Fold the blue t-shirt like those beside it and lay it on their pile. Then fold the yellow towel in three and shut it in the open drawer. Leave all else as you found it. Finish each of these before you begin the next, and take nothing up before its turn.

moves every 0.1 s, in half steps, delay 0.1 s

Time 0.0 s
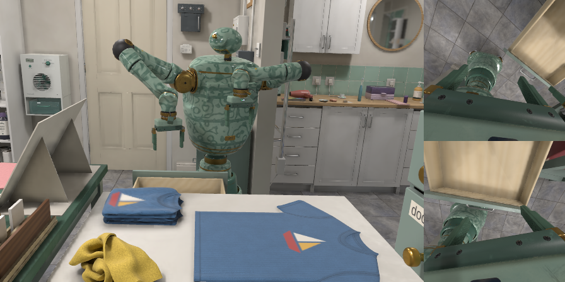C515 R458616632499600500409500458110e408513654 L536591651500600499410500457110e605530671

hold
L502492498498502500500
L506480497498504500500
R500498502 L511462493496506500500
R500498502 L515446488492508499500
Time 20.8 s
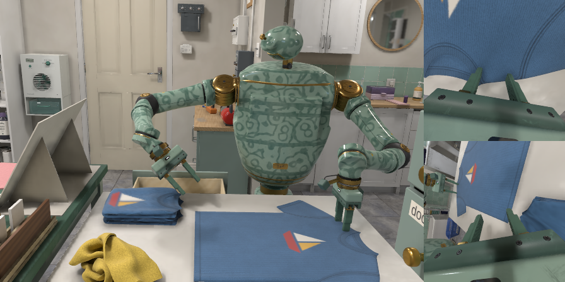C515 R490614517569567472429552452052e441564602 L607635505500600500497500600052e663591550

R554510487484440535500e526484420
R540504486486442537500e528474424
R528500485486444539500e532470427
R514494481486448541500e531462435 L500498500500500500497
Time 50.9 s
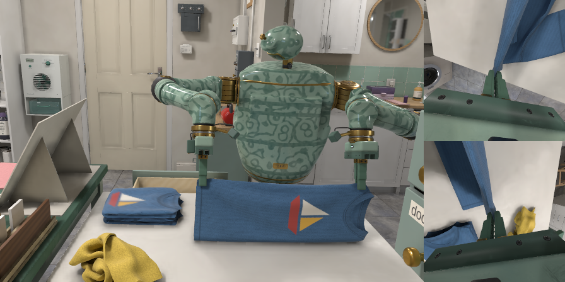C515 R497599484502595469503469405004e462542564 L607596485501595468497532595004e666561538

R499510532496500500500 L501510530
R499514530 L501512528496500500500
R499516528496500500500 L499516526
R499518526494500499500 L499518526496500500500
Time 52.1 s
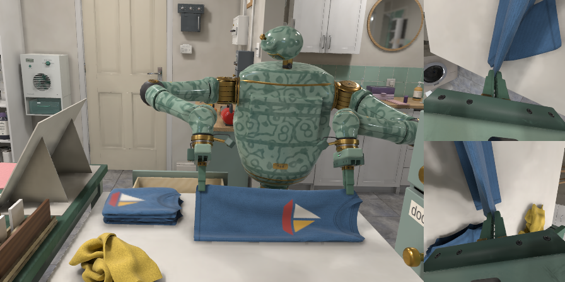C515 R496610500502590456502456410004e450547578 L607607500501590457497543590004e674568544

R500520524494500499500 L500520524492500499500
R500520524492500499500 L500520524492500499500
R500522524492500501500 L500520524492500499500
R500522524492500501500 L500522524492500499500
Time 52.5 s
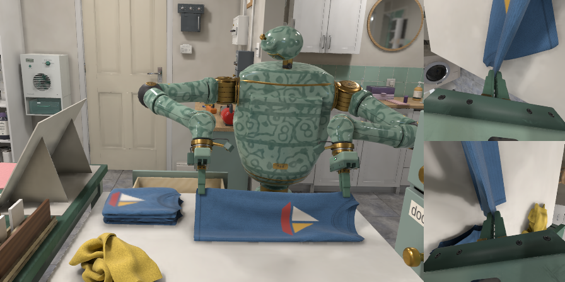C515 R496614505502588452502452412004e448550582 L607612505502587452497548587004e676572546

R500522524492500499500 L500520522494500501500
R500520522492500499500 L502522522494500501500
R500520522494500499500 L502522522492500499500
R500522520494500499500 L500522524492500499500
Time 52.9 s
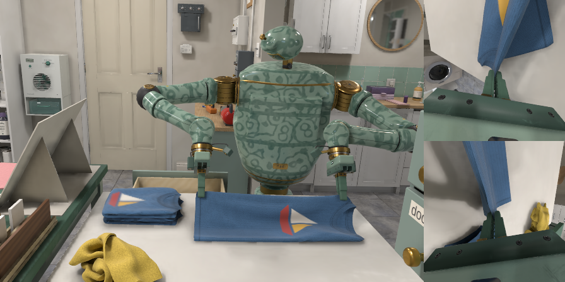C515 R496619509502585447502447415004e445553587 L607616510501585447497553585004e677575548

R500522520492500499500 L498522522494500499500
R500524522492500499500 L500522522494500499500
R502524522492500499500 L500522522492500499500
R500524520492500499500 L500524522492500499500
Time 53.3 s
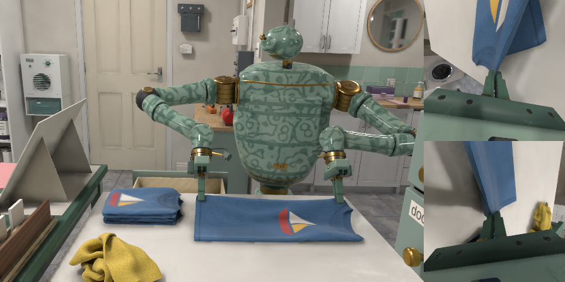C515 R496624514502582443502443418004e444556590 L606621514502582443497557582004e677579550

R500522520494500499500 L500524520492500501500
R500522520494500499500 L500524520494500501500
R500522520492500501500 L500522522494500499500
R500522520492500501500 L500520520494500499500
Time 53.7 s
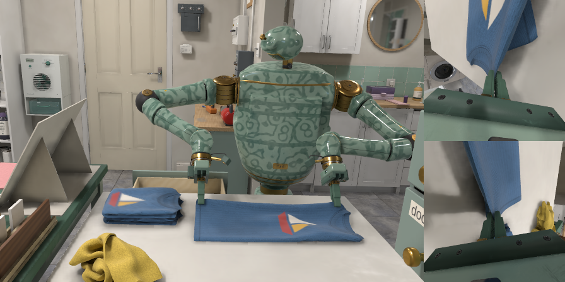C515 R496629518502580439502439420004e443558594 L606626518502579439497561579004e678583553

R498518516494500499500 L498518518494500499500
R501512512 L501514512494500499500
R501508508496500500500 L501510510
R501504506
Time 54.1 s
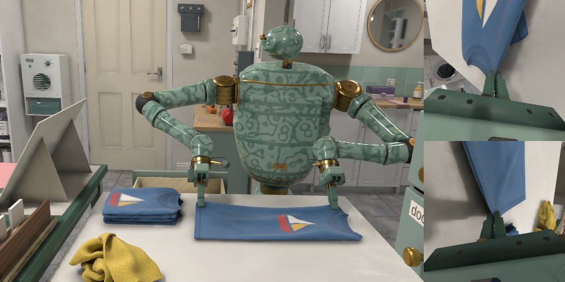C515 R496632521502577437502437423004e442561596 L606630522502577436497564577004e677587555

hold
hold
hold
R498500500500500500516 L500500500500500500516
hold
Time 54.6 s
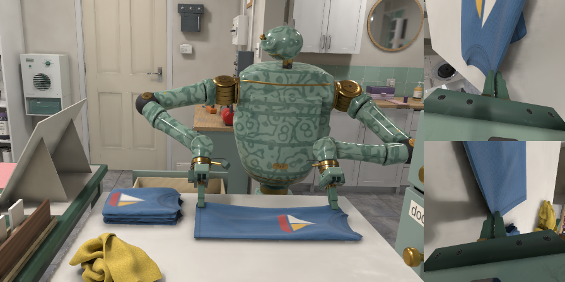C515 R496633522502577436502436423004e442561597 L606630522502577436497564577004e677588555

hold
hold
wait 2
R501494508 L499496508
R500492516500500500503 L500492516500500500503
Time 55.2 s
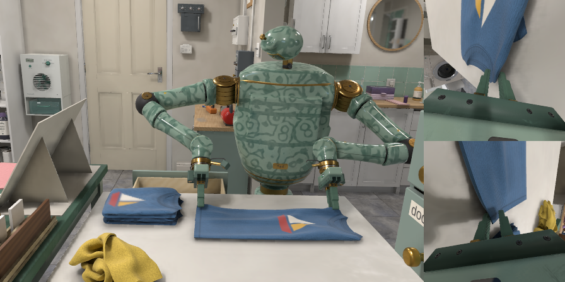C515 R496633522502577436502436423020e442561597 L606630522502577436497564577020e677588555

R499488528 L499486528
R498484536 L500482536
R498476540 L500474542
R498468540502500500509 L500468540500500500509
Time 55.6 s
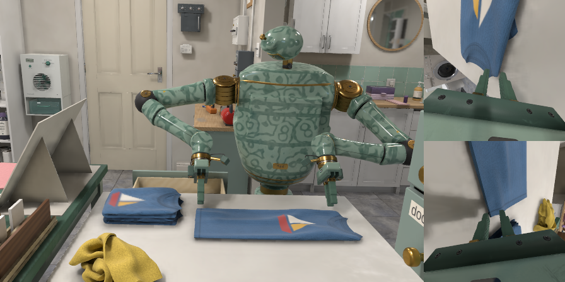C515 R495629529502577436502436423023e440559603 L606627529502577436497564577023e677590556

R497458530510500501500 L499460528508500501500
R498454518516500502500 L499464514512498499500
R501470506512500501500
L500494500
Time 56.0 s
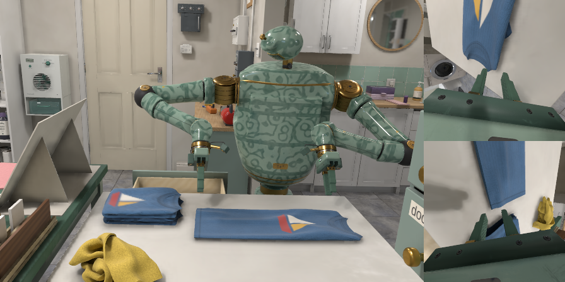C515 R495621533502581441502441419032e439556607 L606620533502580440497560580032e675589555

L500498500500500500500
hold
hold
R502492500504502498500 L501492494504502498500
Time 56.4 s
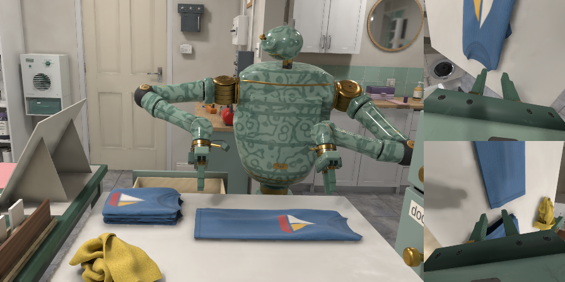C515 R495621533502581442502442419032e439555606 L606620533502580440497560580032e675589555

R506482501508504499503 L501482490508504497504
R510470501512508497500e504482476 L502472484512508497500
R512462501517510496507e505480472 L504464478517512496506
R516450502521512496500 L505454474521514494500
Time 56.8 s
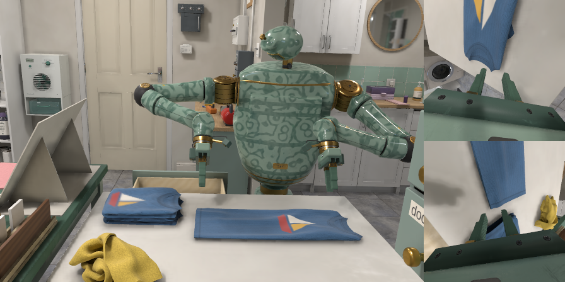C515 R497617533501585447498447415032e440554604 L606616531501584446502554584039e675585552

R520446502523512494510 L503448470525514493503
R524444500523514494500 L501446468525514493500
R532446501523516494500 L503448470525516495500
R548454505521516494500 L503456474523516494500
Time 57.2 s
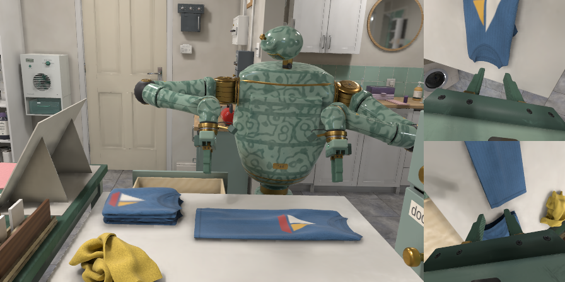C515 R501606533500592461487462409042e441549596 L606605524501592461513539591042e676574547

R562464506519516496503 L500466476519518494503
R562476504513520495500 L498476480513522495500e491494493
R558484504509526495500 L498482484508526497500
R560488506509530495500 L499488488506528497500
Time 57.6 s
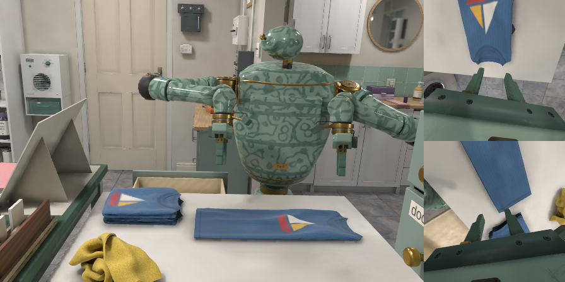C515 R513599534500596472473473407045e448543582 L607599519500596473528526592045e675568544

R564488507508530497500 L499490488506528497500
R570488507506530497500 L499490486506528497500
R576488508507528495503 L497488486506528497503
R578490508507528495500 L497490488506528497500
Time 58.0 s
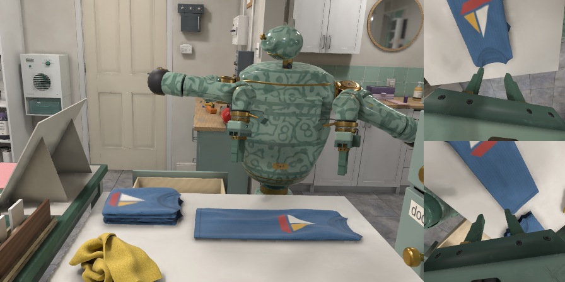C515 R527597535497598478453479414045e459536568 L606597517497598478547520586046e674569544

R580492508507528495504 L497490488507528495500
R584492509507530495500 L497490488507528495500
R584490509507530495500 L497490486506528497500
R583490511507530495500 L497490486506528497500e493490493
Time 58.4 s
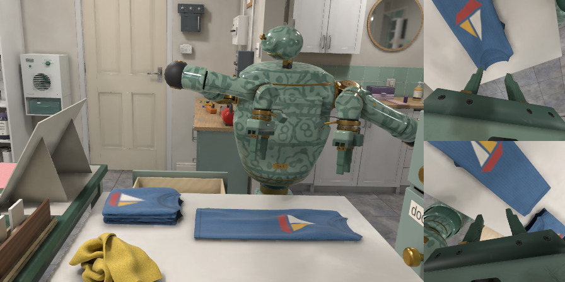C515 R544595537496599484435485425050e474529557 L606595514497599484565514575048e672568543

R581490510507528495500 L497490488506528497503e495482493
R582492508507528495500 L497490488506528497500e493482493
R584490509505528494503 L497490488506528497500e491484491
R584490509505528494500 L499490486506528497500e489486491
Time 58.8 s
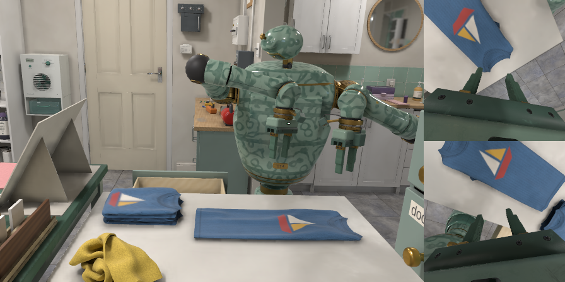C515 R564593539496599491419491442051e497522549 L605593510497600491581508558051e669564541

R584490509507528493500 L499490486506528497500e489484491
R584490509507530493500 L497490486506528497500e489478491
R582492508507528495500 L497490488506528497503e491476491
R576492508505526494500 L499490488506526497500e489480493
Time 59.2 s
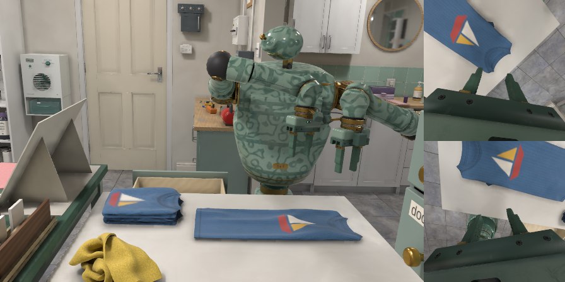C515 R580591540497600496409496459053e509520548 L605591508498600496590503543051e668562539

R564492507505522494500 L499492490506522497500e489480493
R548494505502518496500 L499494494504516498500e494484495
R534496503502512496500 L498496496502510498500
R518498502 L500496498500506500500
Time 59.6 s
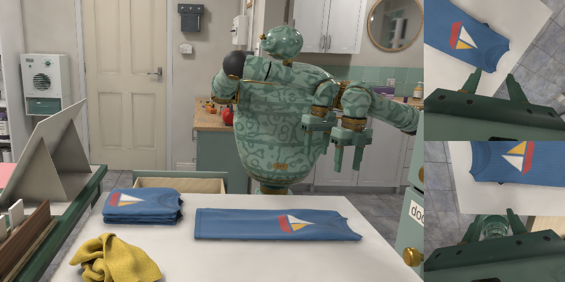C515 R592590541499600500404499473053e522518548 L605590505500600500596500530054e666557538

hold
hold
hold
hold
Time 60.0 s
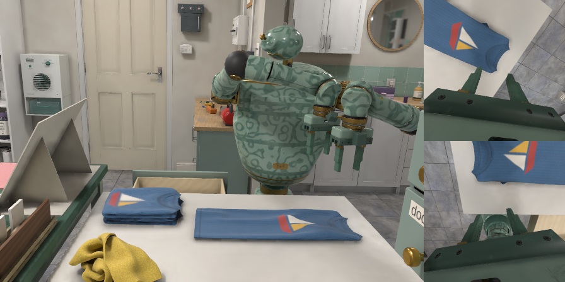C515 R593590541500600500403500474053e523519548 L605589505500600500596500528054e665557537

B502498496
R500498502 B506495490
B511491483
B515487477
B518484472
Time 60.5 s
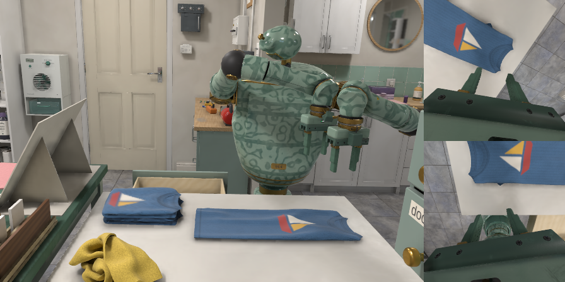C515 R589589539500600500403500476053e519519548 L599589503500600500597500525054e661557533

L498500500 B520483468
B521482466
B521481466
B521482467
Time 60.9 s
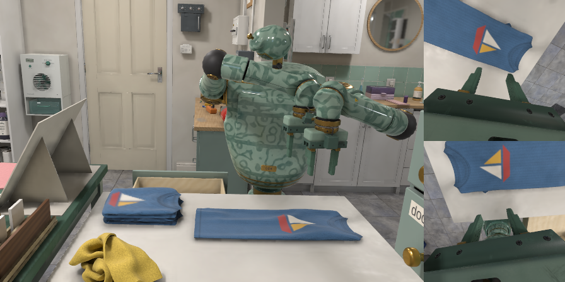C515 R570589530500600500401500486053e499519546 L576590493500600500599500515054e638557515

B519484470
B516486475
B511490482
B507494489
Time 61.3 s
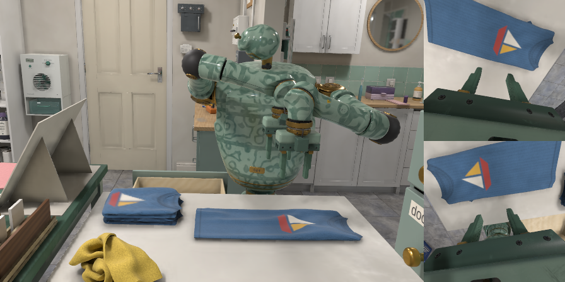C515 R555590525500600500400500494053e488519546 L559590487500600500600500508054e625557506

hold
hold
hold
hold
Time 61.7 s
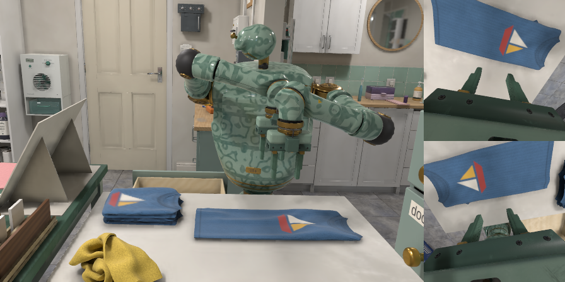C515 R552589524500600500400500496053e485519546 L555590486500600500600500506054e621557504

hold
R500510500 L500510500
R502524500 L500522500
R502540502 L500538500
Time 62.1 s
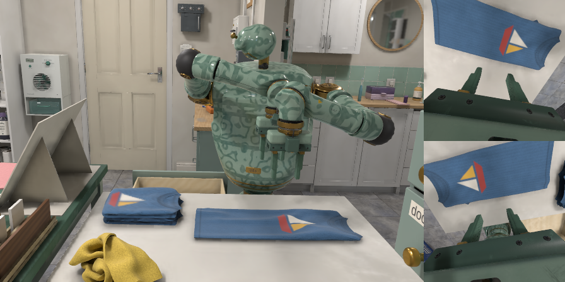C515 R552590523500600500400500496053e485519546 L555590486500600500600500506054e621558504

R502552500 L498550500
R502564500 L498564500
R504574498500498500500 L498572498
R504576498 L498574498
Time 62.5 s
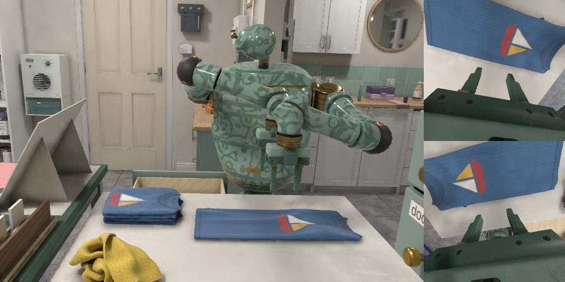C515 R552603523500600500400500495053e487528542 L555603485500600500600500506054e621569506

R504578498 L498576498e494564521
R504576500 L498574498e494564523
R502576500 L500574500
R502568498 L498566500
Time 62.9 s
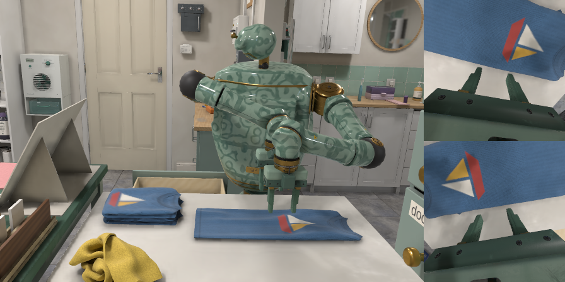C515 R553618523500600501400500495053e488536541 L554617484500600501600500506054e620579510

R504560500498498498500 L498558500
R502544500 L500544500
R502530500 L500532500
R500516500 L500516500
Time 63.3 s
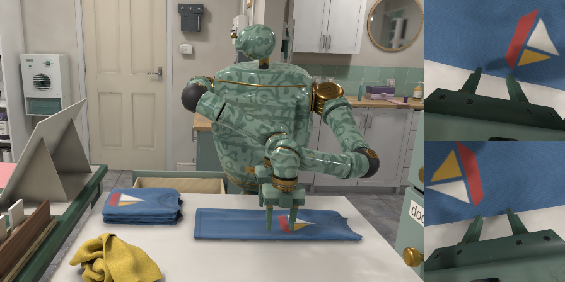C515 R554630523500600500400500494053e490545540 L554629484500600500600500506054e619587513

hold
hold
hold
L500500502
R500502500 L500502502
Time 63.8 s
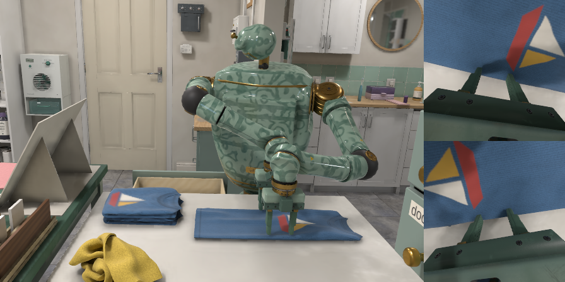C515 R554633523500600500400500494053e490547539 L554631484500600500600500506054e619588514

R500504502 L500504500
R500506502 L500506500
R500506502 L500506502
R500504500 L500506502
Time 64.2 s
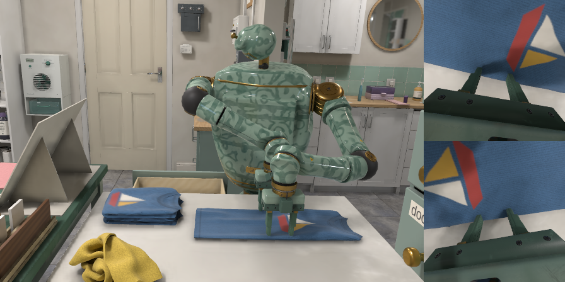C515 R554634523500600500400500494053e490547539 L554632484500600500600500506054e619589514

R502504500 L500506500
R502506502 L500506500
R500506502500500500495 L500506500500502500492
R500506502 L500504502
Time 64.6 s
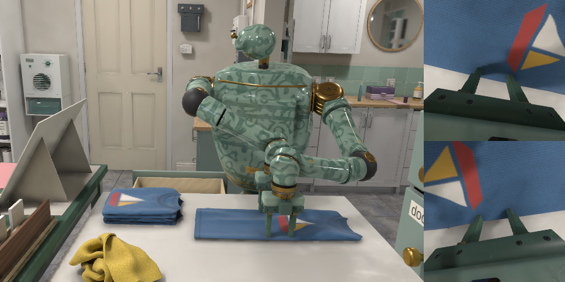C515 R554635523500600500400500494053e491548539 L554634484500600500600500506054e619590515

R500506500500500500493 L500504502
R500504500 L500506500
R500504500500500500494 L500506500500498500494
R500506500 L500506502
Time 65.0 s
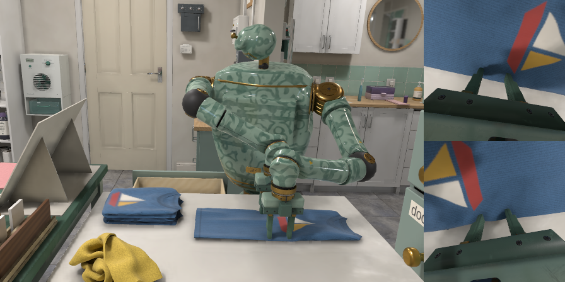C515 R554636523500600500400500494046e491549539 L554635484500600500600500505046e618590515

L502508502
R500504500 L502506502
R500504500500500502493 L502506502500500500492
hold
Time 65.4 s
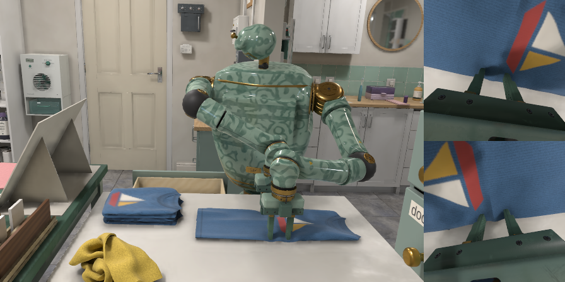C515 R554637523501600500400501494040e491550539 L554635484500600500600500506041e618590515

R498506502500500500500
hold
R498504502500500500492 L500506500500500500493
hold
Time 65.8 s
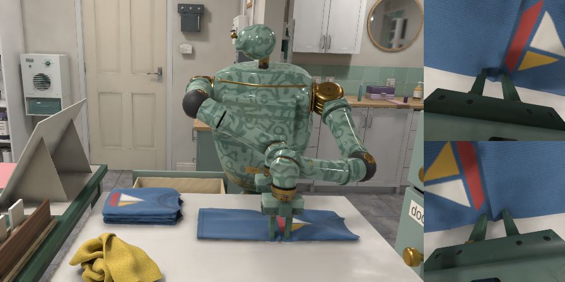C515 R554637523501600500400501494033e491550539 L554635484500600500600500506033e618590516

hold
hold
R500506500502500502493 L500506502500500500493
hold
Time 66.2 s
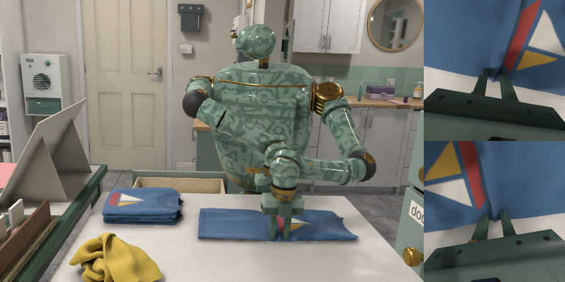C515 R554637523500600500400500494020e491549539 L554635484500600500600500506021e618590516

R500504500500500500500
hold
R498506500500500500493 L502504500500500500492
L502506500
